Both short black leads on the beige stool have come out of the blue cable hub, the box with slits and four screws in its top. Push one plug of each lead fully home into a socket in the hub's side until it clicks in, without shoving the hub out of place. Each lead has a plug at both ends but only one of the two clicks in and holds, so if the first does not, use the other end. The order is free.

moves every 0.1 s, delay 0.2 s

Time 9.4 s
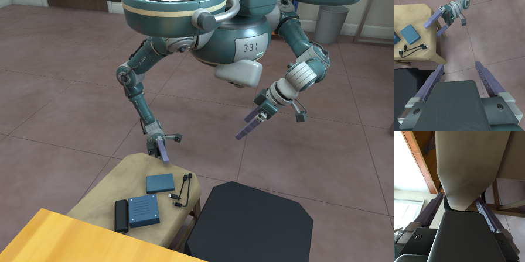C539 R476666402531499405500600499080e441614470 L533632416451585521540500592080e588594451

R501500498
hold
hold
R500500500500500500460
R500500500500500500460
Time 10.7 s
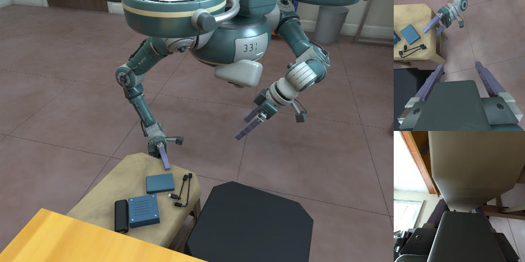C539 R477666399531500405500600500050e441615468 L533632416451585521540500592080e588594451

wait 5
R503501505
R507501510500501500500
R512501517
R515501521
R517501524500500500500
R516501523
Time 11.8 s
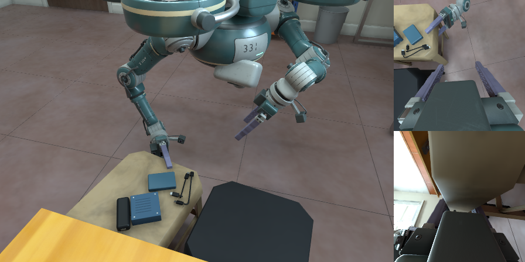C539 R479666401529500404500600500050e443615471 L533632416451585521540500592080e588594451

R515501522500500500500
R515501521
R516501522500500500500
R517501522500500500500
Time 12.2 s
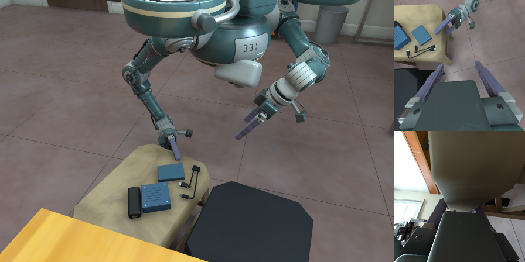C539 R485666410528500404500600500050e446616476 L533632416451585521540500592080e588594451

R516501522
R516501522500500500500
R515501522
R515501522500500500500
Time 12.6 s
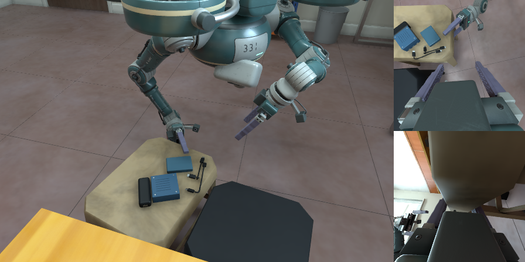C539 R491666419527500404500600500050e450617481 L533632416451585521540500592080e588594451

R516501522500500500500
R516502522
R516502522500500500500
R516502522
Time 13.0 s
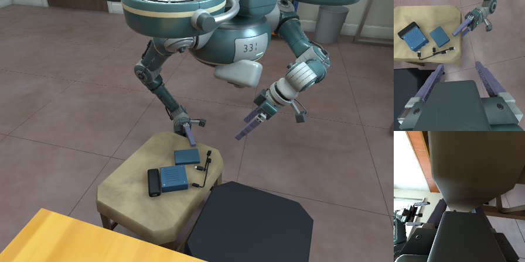C539 R497666427526500403500600500050e455617486 L533632416451585521540500592080e588594451

R516502522500501500500
R516502522
R516502523
R516502523
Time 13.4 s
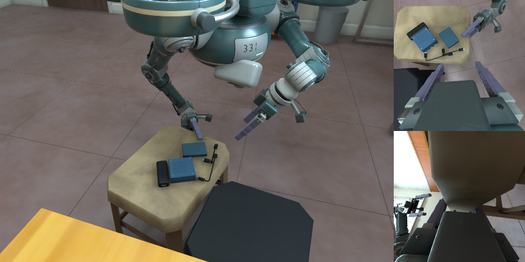C539 R503666435525500403500600500050e461618489 L533632416451585521540500592080e588594451

R516502522500500500500
R516502521
R513502518
R510502514500500500500
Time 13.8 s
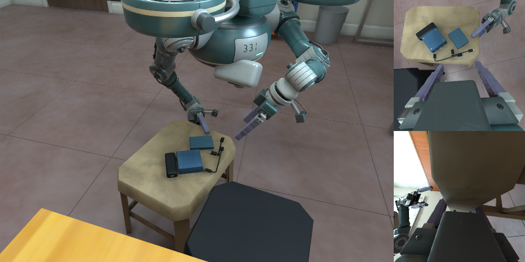C539 R509666444524500403500600500050e468619492 L533632416451585521540500592080e588594451

R507502509
R504502505
R502502503
hold
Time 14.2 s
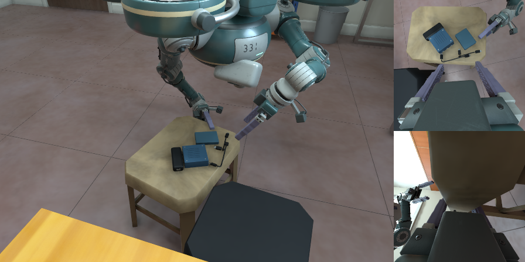C539 R513666450523500403500600500050e473619494 L533632416451585521540500592080e588594451

hold
hold
R500502502500500500530
hold
hold
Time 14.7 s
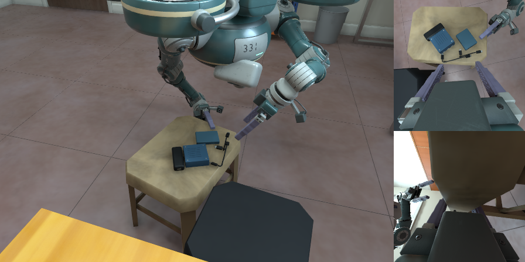C539 R514666450523500403500600500050e474619494 L533632416451585521540500592080e588594451

hold
hold
R499500498
hold
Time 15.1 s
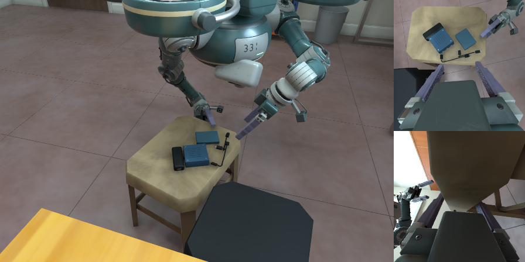C539 R514666451524500403500600500078e474619493 L533632417452585521540500592080e588594451

hold
Re497503496
Re495506491
Re494509487
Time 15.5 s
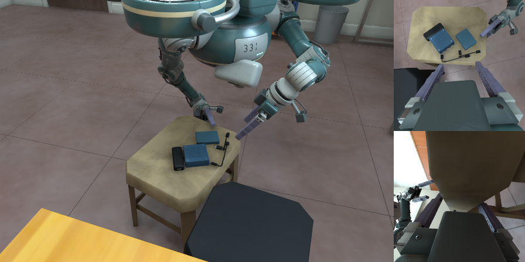C539 R514666450523500403500600500080e474619493 L533632416451585521540500592080e588594451

Re495509486
Re497509486
Re498509486
Re500509485
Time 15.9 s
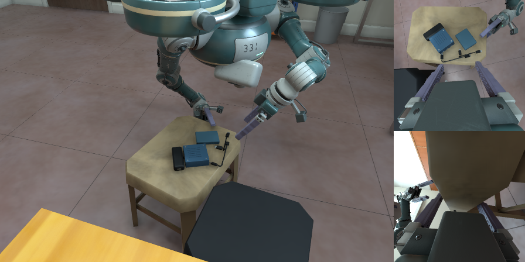C539 R514666450523500403500600500080e472623489 L533632416451585521540500592080e588594451

Re501508485
Re503508486
Re504508486
R500500501e504507487
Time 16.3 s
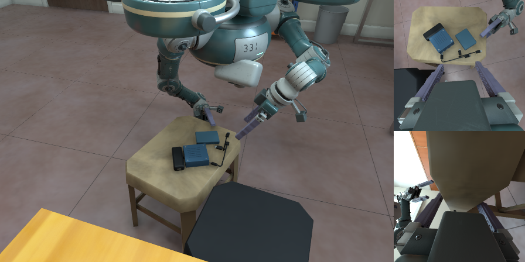C539 R514666451524500403500600500080e472626483 L533632416451585521540500592080e588594451

R497500509503500501500e498501498
R494500519507500502500e491493510
R491500533512500503500e488485523
R489499543514500503500e488479531
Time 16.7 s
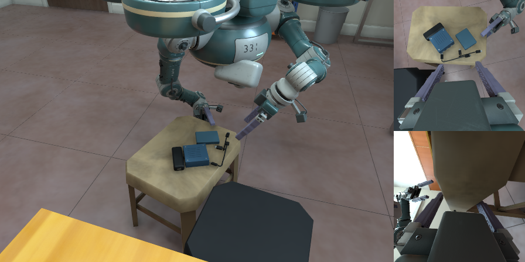C539 R513666453524503403499600503080e472628479 L533632416452585521540500592080e588594451

R488495542512500503500e488477531
R488488534509500502500e486477526
R488475517505500501500e475479513
R488462500
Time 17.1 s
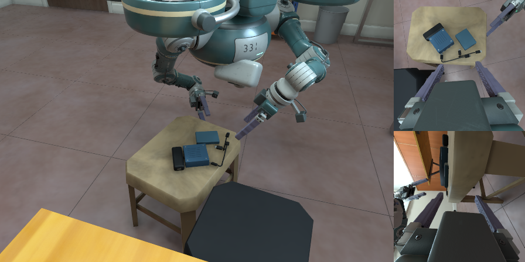C539 R509665469523521405495598520080e467621489 L533632417451585521540500592080e588594451

R487455492
R486455489
R488463480495493497500
R491473469489485493500
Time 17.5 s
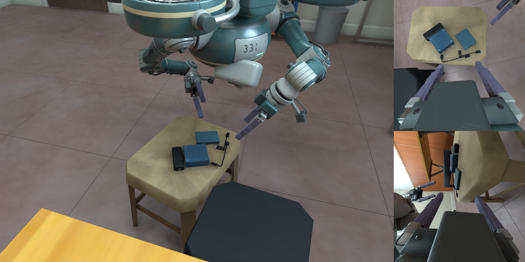C539 R503649470523525406494597524080e455612492 L533632416451585521540500592080e588594451

R492479460485479490500
R491482457485477489500
R493484460486476492500
R496485465486475496500
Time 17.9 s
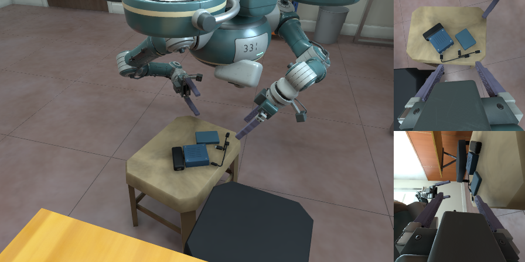C539 R500638457545508411500600509080e440609478 L533632416451585521540500592080e588594451

R497486470487474498500
R498486472487474499500
R499487473486475501500
R500489474485475502500
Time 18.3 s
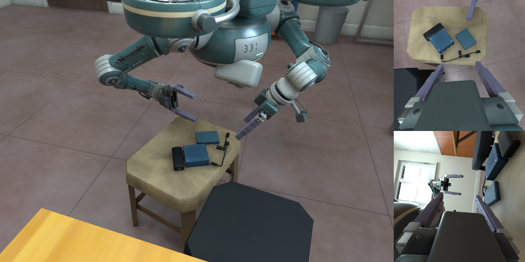C539 R498632443575490434507599492080e430602452 L533632416451585521540500592080e588594451

R501490476486475502500
R502491477486475502500
R502493479485476501500
R502495480484477501500
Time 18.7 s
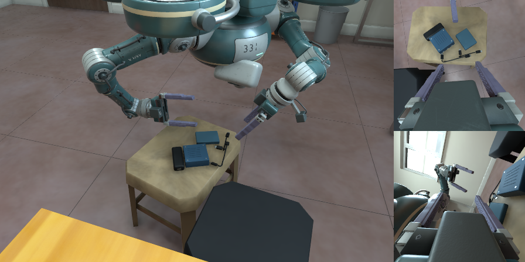C539 R498627432593482470511596474080e430589433 L533632416451585521540500592080e588594451

R502497480483477502500
R502499480483477503500
R501502480482478504500
R501504481481480505500
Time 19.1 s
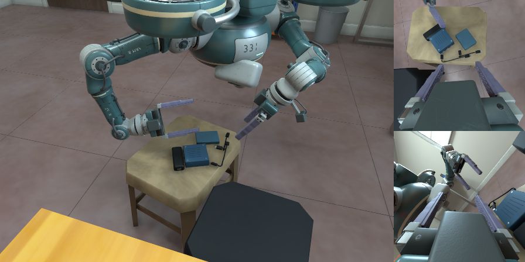C539 R499625423598481508520588458080e432582426 L533632416451585521540500592080e588594451

R500507483480482507500
R498510485478484509500
R496512487477487511500 L498502501
R495512489477490512500 L496504502
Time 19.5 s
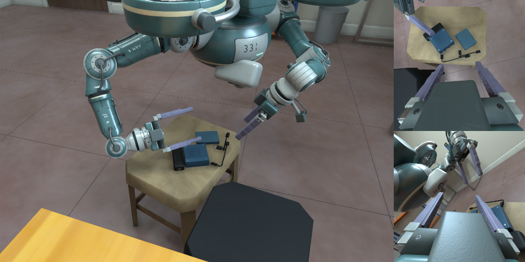C539 R499627415592497540528576441080e434584423 L533632416452585521540500592080e588594451

R493512491476492514500 L494507503499500499500
R492513494476493515500 L493509504499499498500
R491512496476494515500 L493510504
R490512498476496515500 L493510504500500498500
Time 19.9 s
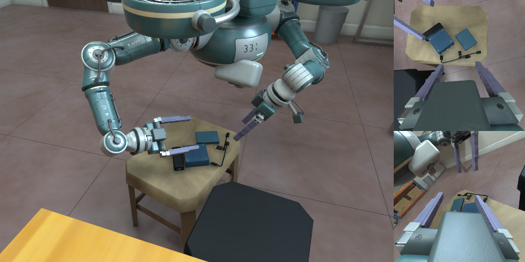C539 R496632411583529548525557422080e434580422 L531634417452586520540500592080e588595451

R491510500480498513500e497466510 L492510504499500498500
R495505500489499508500e498483507 L492509503
L495506502
L499502501500499500500
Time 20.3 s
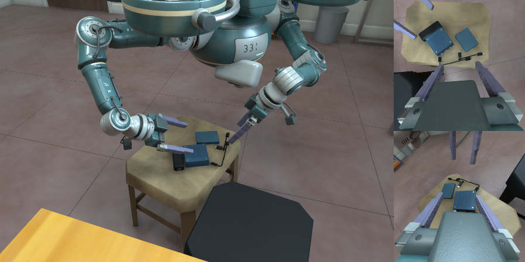C539 R493637410572558539521535409080e433565423 L528638419454587519539500592080e586597452

hold
hold
L500500500
hold
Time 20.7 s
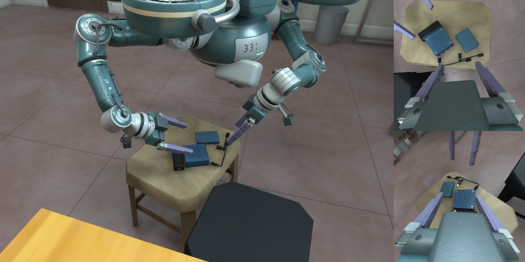C539 R493637410571559538521535409080e433564424 L527639419454587519538500592080e586598452

Re498504502
Re496506505
Re495509506
hold
Re497505504
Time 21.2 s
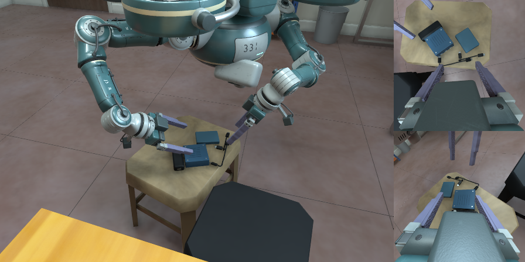C539 R493637410571559538520535409080e432565425 L527639419454587519538500592080e586598452

hold
Re497506504
hold
Re496507505
